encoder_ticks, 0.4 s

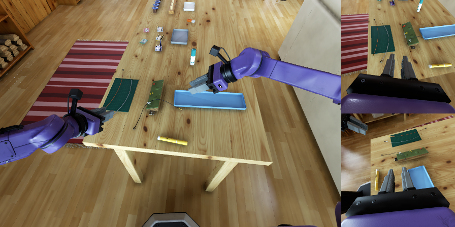R joints 104 51 67 95 128 48 -72, 571 -104 183, 18 75 -64, 97 -22 1, 22. L joints 137 78 27 139 23 41 50, 490 212 149, 73 -32 -60, -44 -90 -7, 22. Torso joints 728. Camera 123 -3 634, 59 -2 -81, -4 -100 0
3235,2631,2813,3133,3499,2595,1233,22,3609,2941,2352,3628,2310,2515,2614,22,728

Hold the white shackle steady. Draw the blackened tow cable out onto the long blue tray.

3123,2391,2867,2917,3530,2601,1174,22,3242,2681,2550,3498,1956,2588,3035,22,727
